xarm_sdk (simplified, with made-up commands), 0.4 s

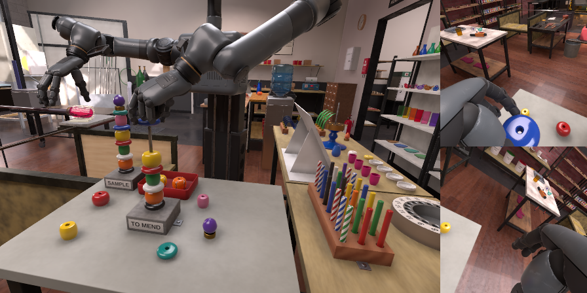R 552 -250 308, 0 0 -100, 100 0 0, 96, tips 17 -13 122, 29 106 123, 6 107 125, -18 107 121. L 589 107 290, -22 -45 -87, -93 35 6, 32, tips 17 -13 123, 26 -77 125, 6 -45 64, -14 -43 56. Camera 1005 491 401, -86 -40 -31, -43 90 3
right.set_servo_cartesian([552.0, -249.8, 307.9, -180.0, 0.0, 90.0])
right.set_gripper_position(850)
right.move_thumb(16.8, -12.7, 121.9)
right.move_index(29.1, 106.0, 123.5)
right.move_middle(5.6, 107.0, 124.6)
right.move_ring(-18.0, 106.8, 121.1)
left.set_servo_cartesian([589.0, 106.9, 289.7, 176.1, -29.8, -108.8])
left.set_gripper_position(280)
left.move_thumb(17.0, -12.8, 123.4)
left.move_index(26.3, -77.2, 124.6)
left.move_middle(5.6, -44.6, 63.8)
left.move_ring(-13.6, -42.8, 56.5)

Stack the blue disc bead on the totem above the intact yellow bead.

right.set_servo_cartesian([551.9, -249.5, 308.0, -180.0, 0.0, 90.1])
left.set_servo_cartesian([589.3, 107.1, 260.0, 176.1, -29.8, -108.8])
left.set_gripper_position(144)
left.move_thumb(20.5, -32.1, 120.4)
left.move_index(24.3, -58.2, 120.6)
left.move_middle(5.6, -44.7, 63.8)
left.move_ring(-13.5, -42.8, 56.4)
